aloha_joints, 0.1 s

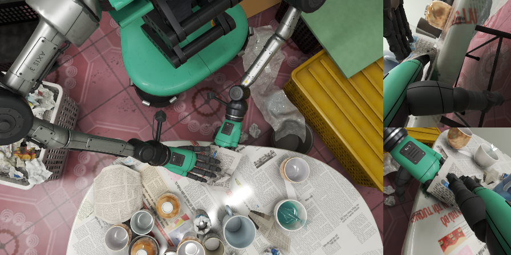R joints 103 77 -131 109 165 3 -92, 451 -269 430, -1 12 -99, 81 59 6, 29, tips 55 104 75, 27 143 97, 4 153 102, -18 145 97, -40 123 85. L joints 59 7 -93 62 -67 -24 85, 520 -159 356, 59 -19 -78, -26 88 -40, 96, tips 83 -8 103, 28 -144 96, 4 -151 105, -17 -143 100, -37 -117 92. Torso joints 37. Camera 495 -291 1375, -12 9 -99, 58 81 0
[1.024, 0.122, -1.623, 1.083, -1.162, -0.413, 1.476, 1.00, 0.083, -0.008, 0.103, 0.028, -0.144, 0.096, 0.004, -0.151, 0.105, -0.017, -0.143, 0.100, -0.037, -0.117, 0.092, 1.791, 1.337, -2.283, 1.908, 2.874, 0.052, -1.600, 0.31, 0.055, 0.104, 0.075, 0.027, 0.143, 0.097, 0.004, 0.153, 0.102, -0.018, 0.145, 0.097, -0.040, 0.123, 0.085, 0.037]

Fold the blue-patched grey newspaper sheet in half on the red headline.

[1.024, 0.121, -1.612, 1.077, -1.152, -0.378, 1.507, 1.00, 0.083, -0.008, 0.103, 0.029, -0.145, 0.096, 0.004, -0.151, 0.104, -0.017, -0.143, 0.100, -0.037, -0.117, 0.092, 1.856, 1.327, -2.346, 1.904, 2.889, 0.036, -1.531, 0.31, 0.056, 0.104, 0.075, 0.026, 0.143, 0.097, 0.004, 0.153, 0.101, -0.017, 0.145, 0.097, -0.040, 0.123, 0.086, 0.036]
